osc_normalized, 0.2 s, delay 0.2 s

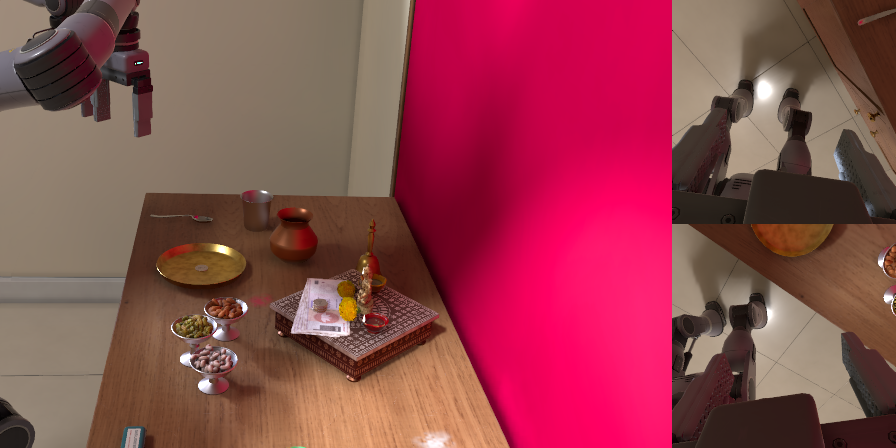R 274 -363 318, 0 0 -100, 0 -100 0, 94. L 402 -41 246, 0 0 -100, 0 -100 0, 94. Camera -541 -1419 756, 73 54 -42, 62 -78 7

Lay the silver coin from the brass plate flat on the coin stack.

[0.001, -0.001, -0.144, 0.000, 0.000, 0.000, -1.00, 0.001, -0.001, -0.144, 0.000, 0.000, 0.000, -1.00]
